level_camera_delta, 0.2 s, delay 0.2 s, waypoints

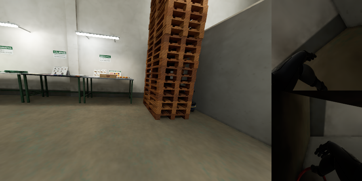R 1676 870 3345, 63 51 59, -48 -34 81, 37, tips 15 21 124, 21 73 126, 4 73 125, -12 73 122, -27 75 109. L 1265 805 3355, -4 90 44, 8 44 -89, 96, tips 15 12 123, 21 -106 124, 4 -106 125, -13 -107 122, -28 -104 102. Base. Camera 939, 1 17 99, 100 -6 0

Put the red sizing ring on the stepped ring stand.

R515500495500500500499t500499500i500500500m500499500r500500500l500500500 L501499499500500500500 B500500500
